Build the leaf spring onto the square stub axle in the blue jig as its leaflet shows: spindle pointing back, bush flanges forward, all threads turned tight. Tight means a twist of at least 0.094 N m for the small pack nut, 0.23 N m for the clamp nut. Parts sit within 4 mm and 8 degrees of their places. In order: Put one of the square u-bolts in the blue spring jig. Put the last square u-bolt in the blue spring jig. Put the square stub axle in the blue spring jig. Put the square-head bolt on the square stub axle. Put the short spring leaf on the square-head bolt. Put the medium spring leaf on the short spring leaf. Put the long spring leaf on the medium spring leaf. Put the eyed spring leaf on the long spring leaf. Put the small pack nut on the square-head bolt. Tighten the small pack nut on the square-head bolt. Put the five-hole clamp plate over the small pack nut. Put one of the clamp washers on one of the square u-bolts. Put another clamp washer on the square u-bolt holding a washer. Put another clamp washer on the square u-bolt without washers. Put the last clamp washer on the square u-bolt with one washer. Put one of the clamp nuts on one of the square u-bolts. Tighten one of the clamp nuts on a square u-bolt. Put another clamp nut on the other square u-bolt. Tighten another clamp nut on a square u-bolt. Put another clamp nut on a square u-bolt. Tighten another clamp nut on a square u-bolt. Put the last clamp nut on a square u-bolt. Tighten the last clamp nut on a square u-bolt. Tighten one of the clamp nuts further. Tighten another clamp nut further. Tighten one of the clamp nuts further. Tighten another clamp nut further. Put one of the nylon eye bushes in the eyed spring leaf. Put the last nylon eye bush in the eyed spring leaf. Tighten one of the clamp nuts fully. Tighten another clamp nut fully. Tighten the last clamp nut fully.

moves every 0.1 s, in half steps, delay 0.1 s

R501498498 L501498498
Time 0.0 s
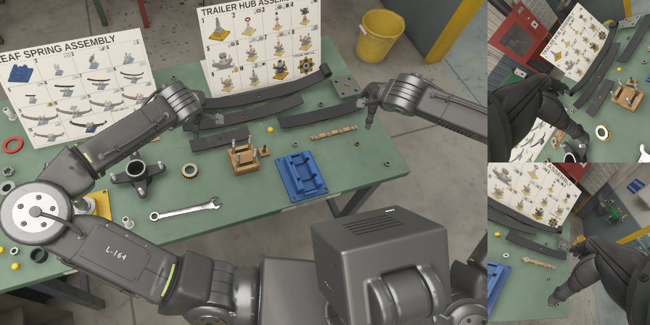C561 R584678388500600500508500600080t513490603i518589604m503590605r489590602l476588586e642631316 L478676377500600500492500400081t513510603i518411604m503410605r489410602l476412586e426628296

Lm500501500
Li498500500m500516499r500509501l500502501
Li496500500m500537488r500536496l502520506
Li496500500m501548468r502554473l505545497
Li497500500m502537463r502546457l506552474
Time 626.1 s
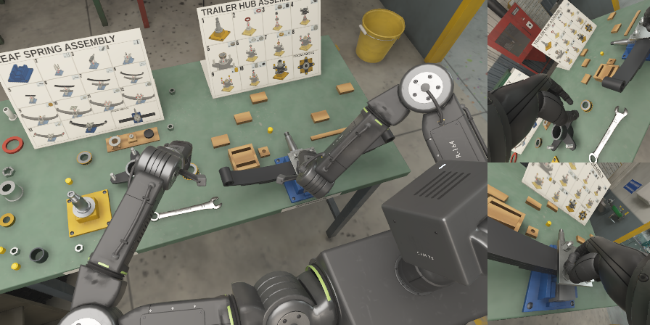C561 R548724366501600508514492599000t522553578i516543591m506537553r492536547l482535543e595630361 L471690350500600500487500401006t512474604i513448605m505464563r492466556l482467550e447654254

R523504474500498500500t494471512i498515501m500500505r500498507l501498505
R522502484502496501500t495475509i498511500m500500505l501499504
Rt494477508m500500504l500500502
Rt497489502i500500498l500500501
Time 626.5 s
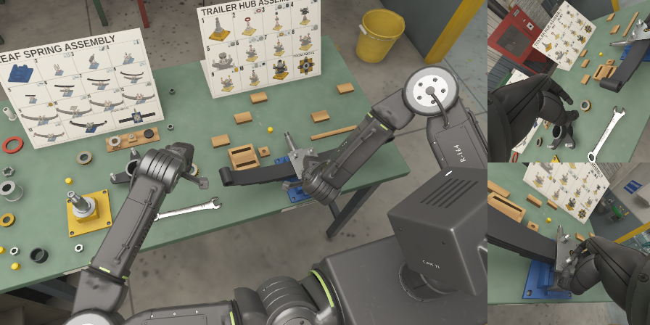C561 R551724362501600508512492599012t516524590i514562592m506536560r492534554l482533549e596630361 L472689348500600501487501401006t512474604i513448605m505464563r492466556l482467550e447654254

Rt499499499i500498499r500500501l500500501
Ri500497500
hold
Rt500502500
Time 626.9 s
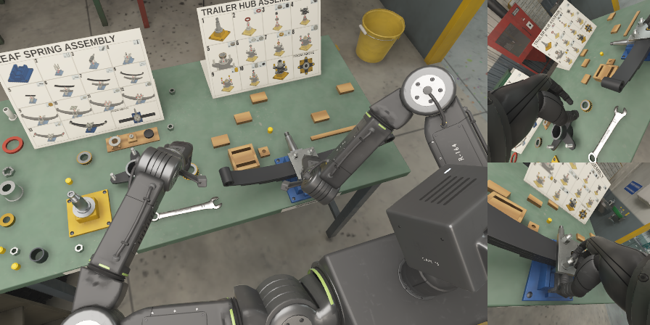C561 R550724363501600508512492599016t514520590i514560591m506536563r492534555l482533550e595631361 L471690349500600500487500401006t512474604i513448605m505464563r492466556l482467550e447654255

Ri500497500
hold
hold
Ri500497500
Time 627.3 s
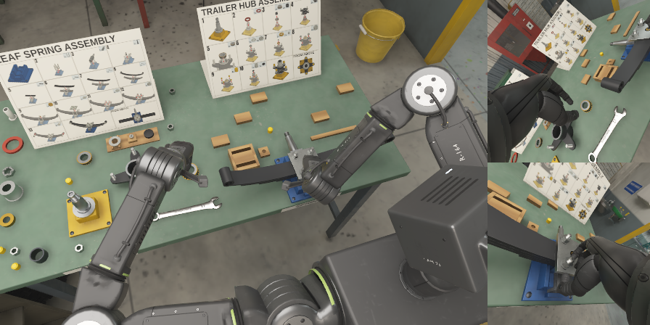C561 R550724363501600508512492599014t514521590i514559592m506536563r492534556l482533550e595630361 L471689349500600501487500401006t512474604i513448605m505464563r492466556l482467550e447654255

hold
R503500499
Ri501497499
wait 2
R501500498500486500500i500497499
R500498500500470500500
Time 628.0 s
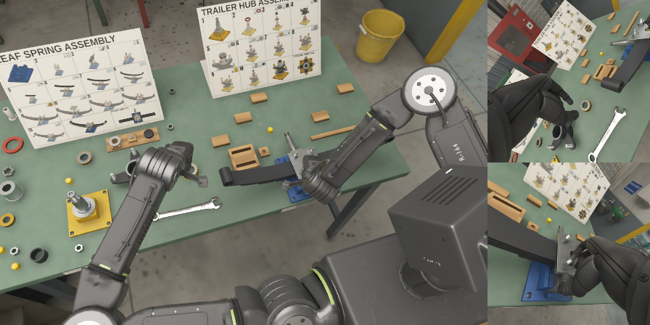C561 R550724363501600508512492599013t514521590i514558592m506536563r492534556l482533550e595631362 L471689349500600501487501401006t512474604i513448605m505464563r492466556l482467550e447654255

R500498500500460500500i500497499
R500498500500458500500
R500498500498456499500
R497498501498456499500
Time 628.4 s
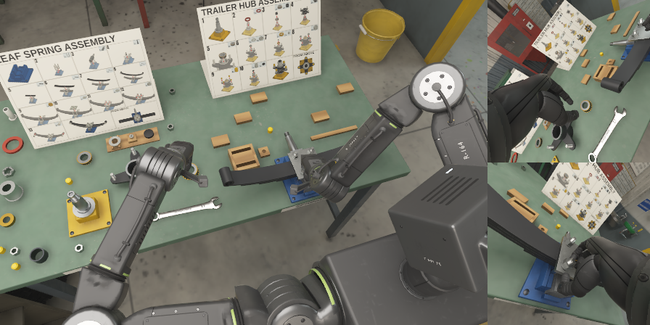C561 R550724364499600508489492599013t514521590i514558592m506536563r492534556l482533550e599629362 L471689349500600501487501401006t512474604i513448605m505464563r492466556l482467550e447654255

R497498501500456500500e548510519
R498498499500456500500e557522524
R500500500499456502500i500497498e563528526
R499500502499456502500m499501500
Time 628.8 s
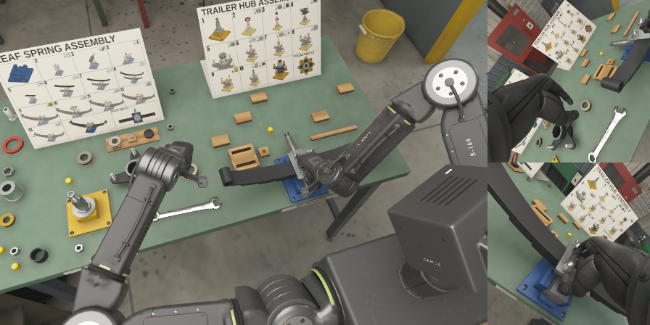C561 R549724364498600507463493593013t514521590i514557592m506536563r492534556l482533550e607630365 L471689349500600501487501401006t512474604i513448605m505464563r492466556l482467550e447654255

R497500501500456500500i500498499m499501500e557518518
R497498501500460500500e556522516
R498498499500472500500
R500500500i500501500
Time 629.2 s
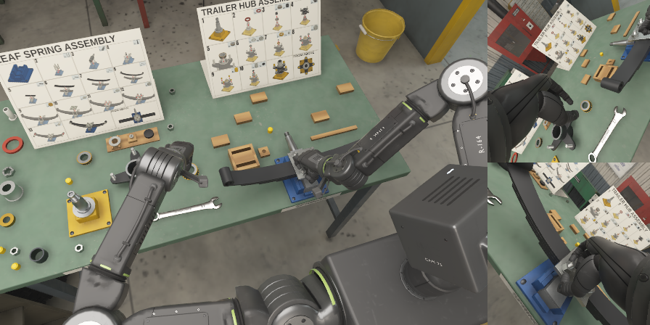C561 R549724365496600506441493580012t514521590i515556591m505537561r492534556l482533550e617633368 L472689349500600501487501401006t512474604i513448605m505464563r492466556l482467550e447654255

Ri500502501
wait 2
Rt501503500i500498500
Rt501505500i500495500
hold
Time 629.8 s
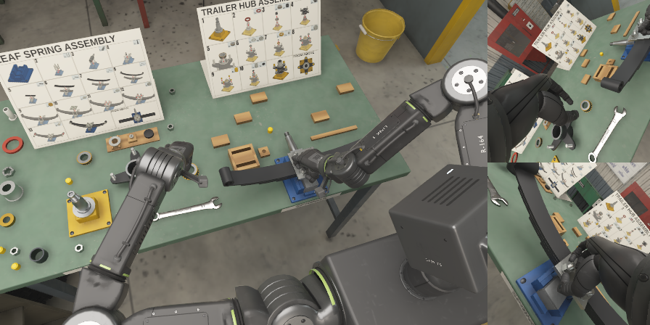C561 R549724365495600506438492578013t514521590i515557591m505537561r492534556l482533550e619634369 L471689349500600501487501401006t512474604i513448605m505464563r492466556l482467550e447654255

Ri500495500
Ri500499500
Rt500501500
Rt500498500i500499500
Rt501507496i502489495m501500500r500500499l500500499
Rt502517490i504481488m501500498r500500497l500500498
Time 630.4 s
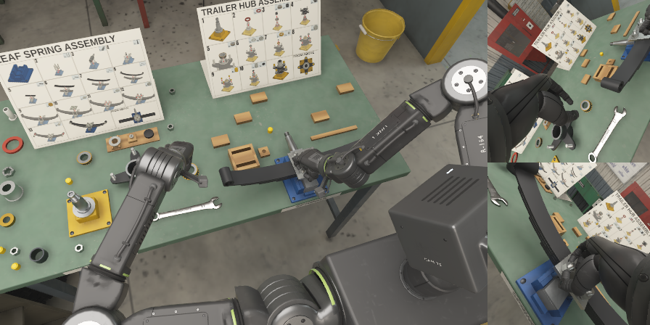C561 R549724365495600506438492578007t515525591i515554592m505536561r492534556l482533550e619634369 L471689349500600501487501401006t512474604i513448605m505464563r492466556l482467550e447654255

Rt503524485i506476482m500500497l501500498
Rl501500498
Rt503524485i505476482m500500497r500500498l501501498
Ri506476482r500500498
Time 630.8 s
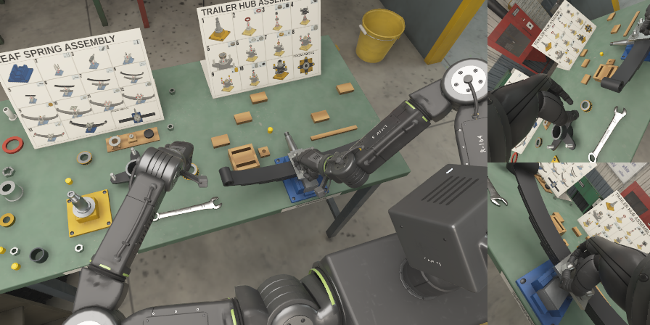C561 R549724365496600506438493578004t515527590i515552592m505536558r492534553l483533547e619634369 L471689349500600501487501401006t512474604i513448605m505464563r492466556l482467550e447654255

Rm500500497r500500498l500500498
Ri506475481r500500498l500500498
hold
Rt504523484m500500498r500500498l500500498
hold
hold
Rm500501499r500501499l500501499
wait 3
